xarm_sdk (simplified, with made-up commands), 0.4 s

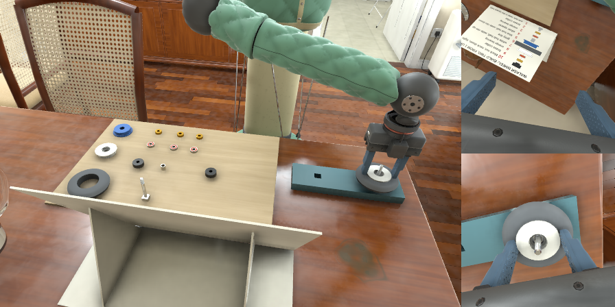R 833 205 66, 0 0 -100, 10 99 0, 59. L 934 76 512, 30 -33 -90, 5 94 -33, 110. Camera 1414 -126 578, -77 -5 -64, -7 100 1
right.set_servo_cartesian([832.8, 204.8, 65.9, -179.9, -0.2, 174.0])
right.set_gripper_position(455)
left.set_servo_cartesian([934.2, 76.5, 512.2, -159.8, 17.3, -176.9])
left.set_gripper_position(850)

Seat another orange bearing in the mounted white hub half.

right.set_servo_cartesian([832.8, 204.9, 72.1, -179.9, -0.2, 174.0])
right.set_gripper_position(533)
left.set_servo_cartesian([934.5, 76.5, 512.0, -159.8, 17.3, -176.9])
